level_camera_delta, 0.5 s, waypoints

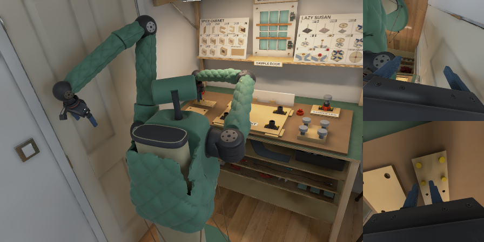R 24 918 1836, 0 100 0, 54 0 84, 28. L -555 565 1051, 3 94 34, -86 -15 48, 110. Base. Camera 991, -7 51 86, 99 14 0

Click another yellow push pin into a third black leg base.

R502520499 L500500500 B500500500
